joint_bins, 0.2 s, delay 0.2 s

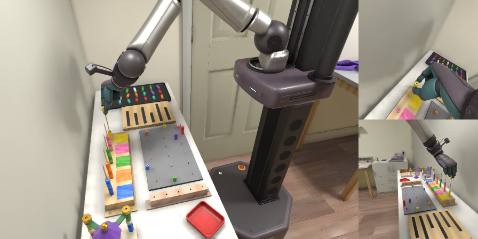R joints 24 59 50 88 85 -69 -34, 670 -28 167, 34 7 -94, 20 -98 0, 1, tips 15 35 125, 16 57 126, 7 45 64, -10 43 57, -22 41 52. Torso joints 754. Base. Camera 614 699 611, -23 -78 -59, -96 29 -1

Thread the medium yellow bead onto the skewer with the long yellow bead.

125 136 122 127 121 131 135 0 128 128 128 128 128 128 128 128 128 128 128 128 128 128 128 128 128 128 128
